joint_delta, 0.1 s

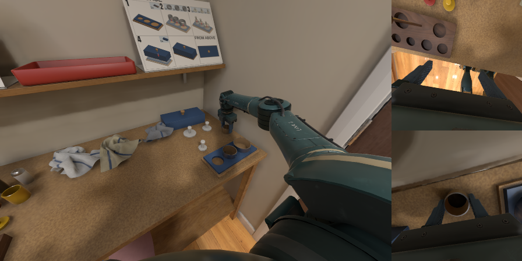R joints 85 45 -101 33 -89 77 -100, 565 -553 65, 0 -17 -99, -100 1 0, 55. L joints 124 69 -108 113 107 -98 44, 388 319 258, 0 0 -100, 0 -100 0, 110. Torso joints 336. Base. Head -32 36. Camera 104 -46 520, 69 -43 -58, -52 -85 0

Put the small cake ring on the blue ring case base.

R500500500500500500500494 B500500500 E501500
